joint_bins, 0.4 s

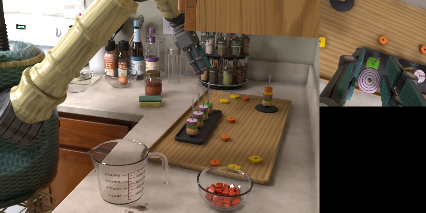R joints 143 19 53 103 107 79 109, 740 -62 1118, 37 -34 -86, -67 -74 0, 35. Torso joints 521. Base. Camera 76 -1314 1490, 34 87 -36, 93 -37 0

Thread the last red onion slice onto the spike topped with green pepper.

126 134 124 126 123 126 122 71 128 128 128 128
